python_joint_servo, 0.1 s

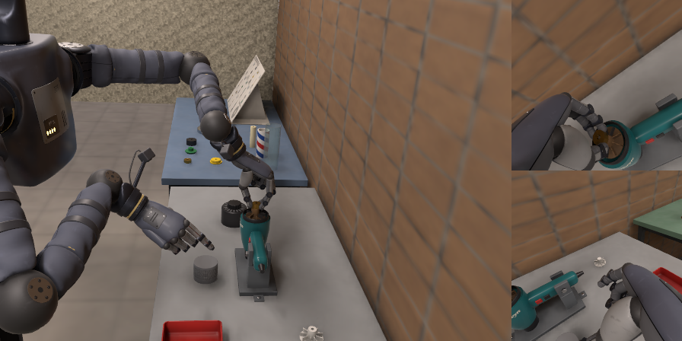R joints 37 35 -78 134 -11 -93 136, 434 -45 161, 45 55 -71, 77 -63 0, 59, tips 15 -4 124, 15 97 126, 6 44 74, -10 40 66, -22 39 60. L joints 86 36 -102 108 45 -77 94, 557 128 169, 0 -1 -100, -98 -21 0, 11, tips 14 -33 124, 24 -60 125, 6 -59 124, -10 -43 56, -22 -42 51. Torso joints 738. Camera 612 -1001 735, -5 92 -39, 100 8 5
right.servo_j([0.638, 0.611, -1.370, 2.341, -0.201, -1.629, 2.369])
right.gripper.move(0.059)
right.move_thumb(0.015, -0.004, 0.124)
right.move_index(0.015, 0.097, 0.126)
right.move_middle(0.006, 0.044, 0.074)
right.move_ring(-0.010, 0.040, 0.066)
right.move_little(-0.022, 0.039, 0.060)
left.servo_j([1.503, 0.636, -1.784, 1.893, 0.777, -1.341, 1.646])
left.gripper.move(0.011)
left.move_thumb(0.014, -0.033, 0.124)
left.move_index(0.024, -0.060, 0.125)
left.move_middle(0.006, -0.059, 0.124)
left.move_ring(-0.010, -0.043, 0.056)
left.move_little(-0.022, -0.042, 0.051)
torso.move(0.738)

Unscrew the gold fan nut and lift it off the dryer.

right.servo_j([0.636, 0.613, -1.372, 2.339, -0.204, -1.623, 2.372])
right.gripper.move(0.058)
right.move_thumb(0.015, -0.003, 0.124)
right.move_index(0.015, 0.096, 0.125)
right.move_ring(-0.010, 0.041, 0.066)
left.servo_j([1.475, 0.477, -1.744, 1.767, 0.865, -1.669, 2.040])
left.gripper.move(0.000)
left.move_thumb(0.020, -0.058, 0.113)
left.move_index(0.021, -0.045, 0.119)
left.move_middle(0.005, -0.049, 0.120)
left.move_ring(-0.010, -0.042, 0.056)
left.move_little(-0.021, -0.041, 0.051)
torso.move(0.739)
